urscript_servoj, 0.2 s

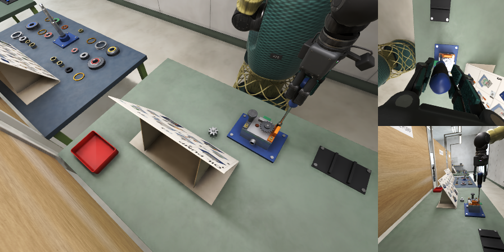R joints 162 -10 24 86 1 -74 139, 683 84 278, -1 0 -100, 91 -41 0, 42. Torso joints 407. Base. Camera 1113 -21 674, -44 -29 -85, -43 90 -8
servoj([2.8286, -0.1720, 0.4178, 1.5018, 0.0244, -1.2911, 2.4336])
rq_move(160)
set_torso([0.407])
set_base([0.000, 0.000, 0.0000])

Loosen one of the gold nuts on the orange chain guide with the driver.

servoj([2.8276, -0.1707, 0.4206, 1.5025, 0.0217, -1.2907, 2.4279])
rq_move(251)
set_base([0.000, 0.000, 0.0001])
